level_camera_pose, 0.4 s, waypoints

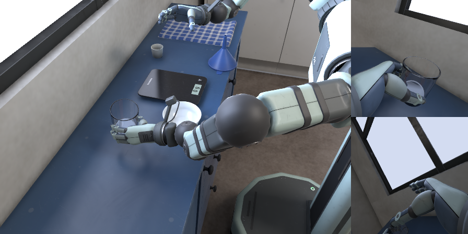R 2 416 878, -30 2 -96, -92 -29 28, 81, tips 13 -10 103, 18 89 104, 3 90 105, -11 90 102. L -146 613 646, -52 32 79, 84 2 54, 66, tips 12 0 105, 17 -79 106, 3 -78 105, -10 -75 102. Camera 1482, -1 68 74, 100 1 0
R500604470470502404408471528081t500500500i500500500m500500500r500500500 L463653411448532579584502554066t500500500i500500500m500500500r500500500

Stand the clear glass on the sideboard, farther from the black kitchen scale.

R500604469470502404408471528081 L456653392433533567571502570051t503460495i500524499m500511499r500502500
